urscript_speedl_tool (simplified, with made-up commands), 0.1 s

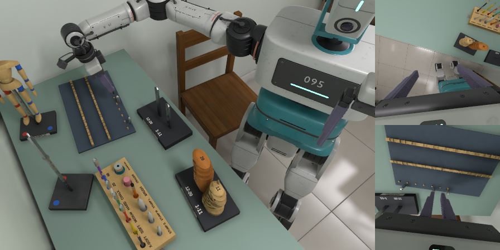R -306 792 789, 22 97 10, -44 1 90, 21. L 330 466 284, 0 100 0, -86 0 51, 128. Base. Camera 884, 0 80 60, 100 0 0

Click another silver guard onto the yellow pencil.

right: speedl(in_tool([-0.015, 0.116, 0.051, -0.01, -0.06, 0.00]), a=5)
right: rq_move(213)
left: speedl(in_tool([0.000, 0.000, 0.000, 0.00, 0.00, 0.00]), a=5)
left: rq_move(0)
set_base([0.000, 0.000, 0.00])
